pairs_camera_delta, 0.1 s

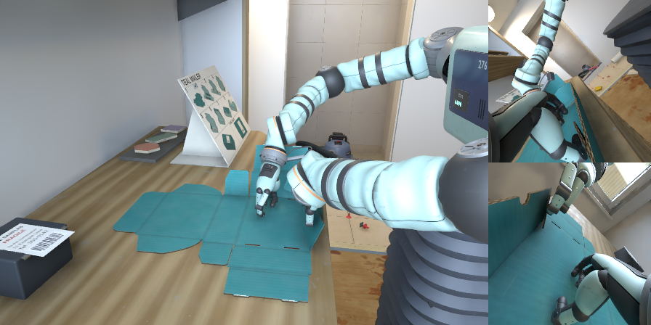R 54 118 871, -1 94 34, -47 29 -83, 26, tips 14 13 90, 13 66 92, 5 36 62. L 134 105 772, 1 79 62, -6 62 -78, 25, tips 13 -13 91, 13 -66 91, 5 -36 63. Base. Camera 416, 0 -94 -35

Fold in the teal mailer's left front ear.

R: position x=+1 y=+11 z=+4 rotation rx=+0.6 ry=+0.3 rz=-0.4 grip=+2 thumb thumb_x=+4 thumb_y=+0 thumb_z=+2 index index_x=-1 index_y=+6 index_z=+3 middle middle_x=+1 middle_y=+0 middle_z=-1 | L: position x=+3 y=+0 z=+1 rotation rx=+0.1 ry=+0.0 rz=-0.2 grip=+1 thumb thumb_x=+0 thumb_y=+1 thumb_z=+0 index index_x=+1 index_y=+1 index_z=+1 middle middle_x=+0 middle_y=+0 middle_z=+0 | base forward=+0 left=+0 turn_left=+0.0
